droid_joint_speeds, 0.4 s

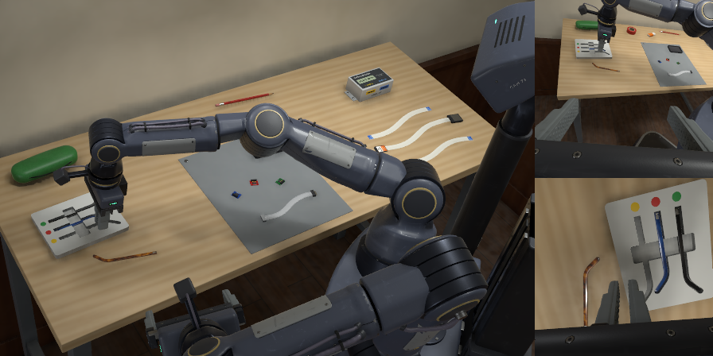R joints -11 79 40 27 -57 84 -14, 676 2 61, 7 5 -100, 69 -72 1, 11. L joints 37 -5 -3 100 39 86 81, 369 315 311, 40 -73 -55, -82 -56 15, 110. Torso joints 509. Camera 171 953 1250, 12 -71 -69, -95 -28 12

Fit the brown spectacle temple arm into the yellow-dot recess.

[-0.19, 0.16, 0.04, -0.14, -0.11, 0.58, 0.39, 0.91, 0.00, 0.00, 0.00, 0.01, 0.00, -0.01, -0.01, 0.00, 0.003]
